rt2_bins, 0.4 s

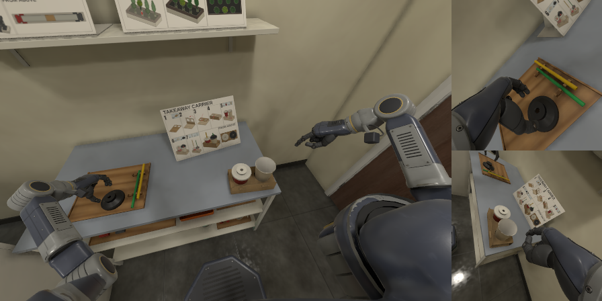R 409 -450 284, 0 0 -100, 72 69 0, 0, tips 33 78 95, 29 110 122, 6 40 64, -10 37 59, -22 37 55. L 535 434 100, 0 0 -100, -97 26 0, 62, tips 15 -8 124, 24 -85 126, 7 -85 126, -10 -40 66, -21 -39 59. Base. Camera 109 -20 719, 64 -16 -75, -24 -97 0

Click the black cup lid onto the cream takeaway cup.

0 128 128 128 128 128 128 255 128 128 128 128 128 128 128 128 128 128 128 128 128 128 128 129 130 93 128 128 128 89 128 128 128 128 128 128 128 128 128 128 128 128 128 128 128 128 128 128
